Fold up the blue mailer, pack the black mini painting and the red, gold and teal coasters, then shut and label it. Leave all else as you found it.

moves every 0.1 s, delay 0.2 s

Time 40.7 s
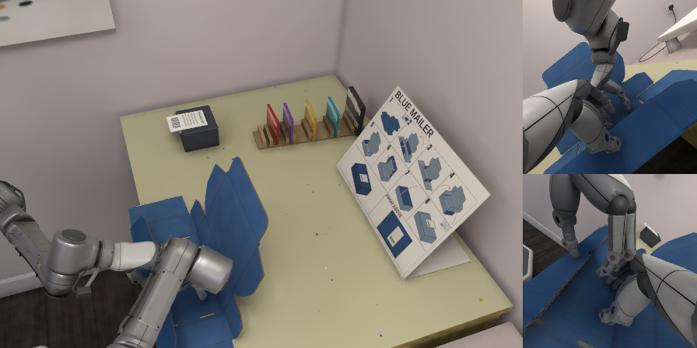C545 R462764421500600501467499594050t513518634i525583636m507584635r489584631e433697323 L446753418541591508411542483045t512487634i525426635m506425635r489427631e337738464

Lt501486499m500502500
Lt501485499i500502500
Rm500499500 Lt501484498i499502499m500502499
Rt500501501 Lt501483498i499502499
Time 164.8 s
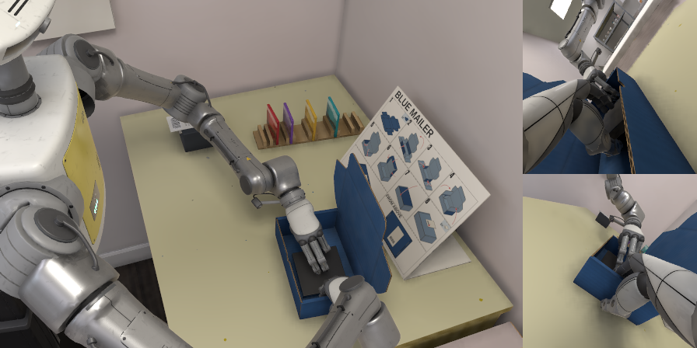C545 R540763405494597523477476594016t516534634i525567636m506567635r489567631e494687314 L534759436540587473481537591061t512490634i526412636m507412636r489456571e448708532

Lt500498500
hold
Lt500499500
L499499501
L498498503501500500500
L497496505
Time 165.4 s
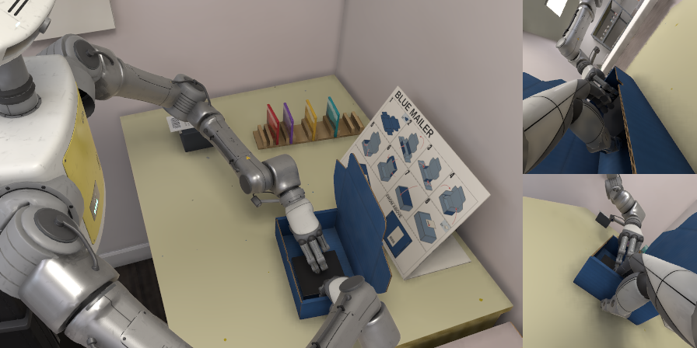C545 R540763405494597523477476594016t516534634i525567636m506567635r489567631e494687314 L534760437540588474481536591058t512487634i526412636m507412636r489456571e448708532

L496488506501500500500
L494477506
L490464507
L485456508i500501500m500502500
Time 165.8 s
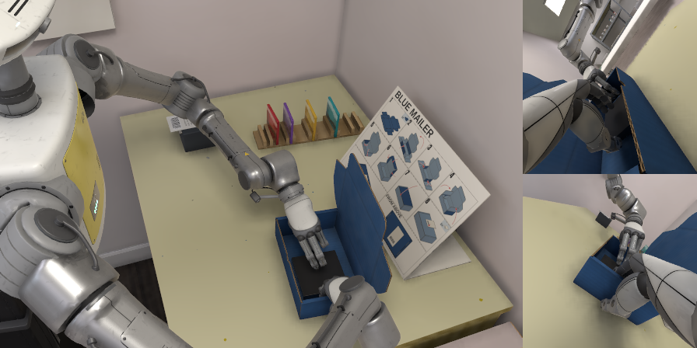C545 R540763405494597523477476594016t516534634i525567636m506567635r489567631e494687314 L533755440540588475481534592058t512487634i526412636m507412636r489456571e447706535

L482456512501497500500t501496500i500505500m500505500
L481463517501494501500t501493500i500508500m500509500
L483473523502489501500t502490500i500511500m500511500
L486483528502485502500t502489500i500511500m500506500
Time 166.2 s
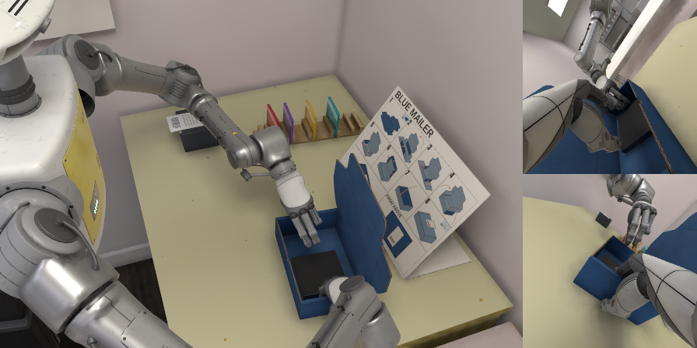C545 R540763405494597524477476594016t516534634i525567636m506567635r489567631e494687314 L526738445541589478477533591051t513484634i526417636m507417636r489456571e441702542

L489490531503482502500t502491500i500506500m500506500
L490493532504481502500t501496500i500504500
L491494532504480502500m500502500
L491494532504480502500t500494498i500504499m500504498r500500499
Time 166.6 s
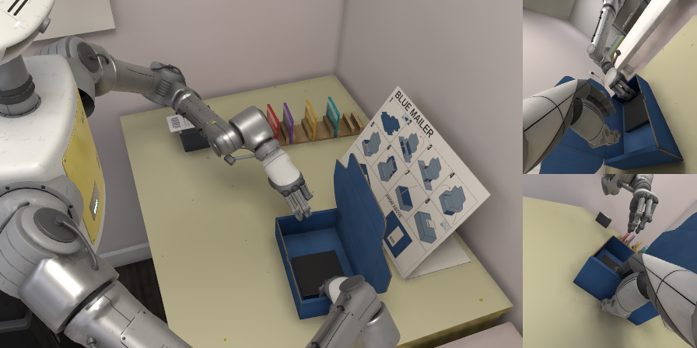C545 R540763405494597523477476594016t516534634i525567636m506567635r489567631e494687314 L522733458542590491455529584031t515473634i526426636m507426636r489456571e429707545

L492494533504480502500t500499500i500500499m500501500r500500501
L492494533504480503500i500499500r500500501
L492495536503480503500r500500501
L493497541503480503500
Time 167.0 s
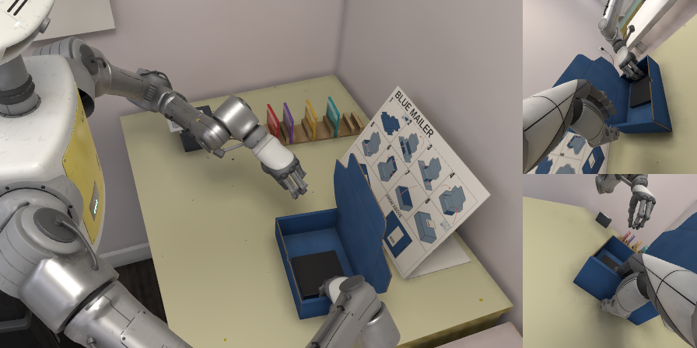C545 R540763405494597523477476594016t516534634i525567636m506567635r489567631e494687314 L518730472539592507432523569027t515471634i526428635m507427635r489457572e420711544

L493498547503480504500
L494498550503480504500
L495499551502480504500
L495499552502480504500
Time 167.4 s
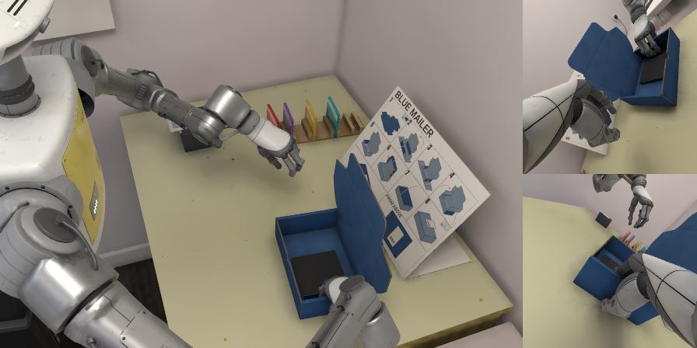C545 R540763405494597523477476594016t516534634i525567636m506567635r489567631e494687314 L516729492530593520414517548029t515472634i526427635m507427636r489456572e413710546

L495499552502480505500
L495499553502480505500
L495499553502479504500
L495499553502479504500
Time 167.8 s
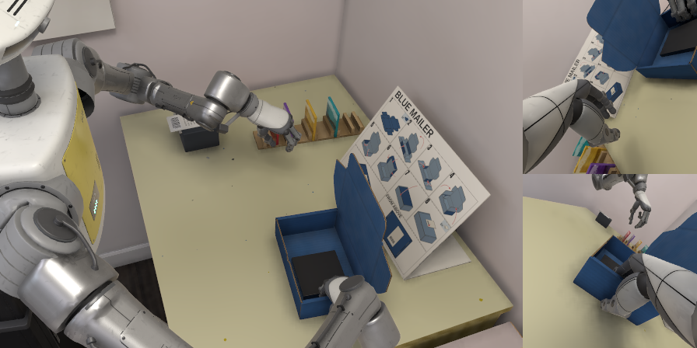C545 R540763405494597523477476594016t516534634i525567636m506567635r489567631e494687314 L514728514517594528403511522029t515472634i526427635m507427636r489456572e408707550

L495499553502480504500
L495500553502481505500
L496502551502482505500
Rt500501499 L498504549502483504500
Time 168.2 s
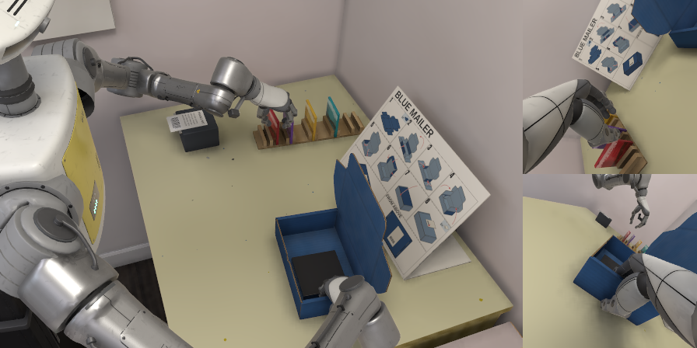C545 R540763405494597523477476594016t516534635i525567636m506567635r489567631e494687314 L512728533505595532400506497029t515472634i526427635m507427636r489456572e407705552

L499506545501486503500
L500508540500489502500
L500507528500493501500
Rt500501500 L500504518501495501500
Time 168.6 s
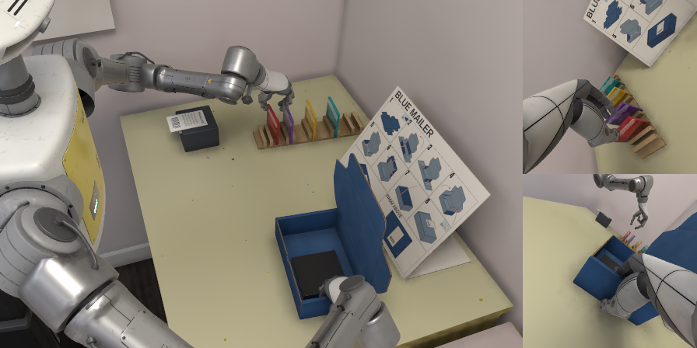C545 R540763405494597523477476594016t516534634i525567636m506567635r489567631e494687314 L511731555492594532403501474029t515472634i526427635m507427636r489456572e407703554

L499501508
hold
hold
hold
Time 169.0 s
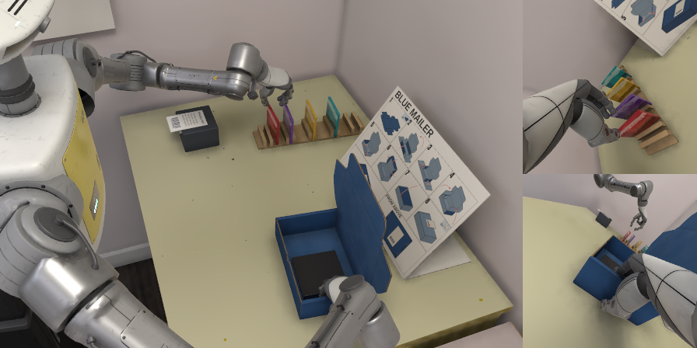C545 R540763405494597523477476594016t516534634i525567636m506567635r489567631e494687314 L511732560490594533405500470029t515472634i526427635m507427636r489456572e407702554

hold
Rt500502500
L500500499
L500500498
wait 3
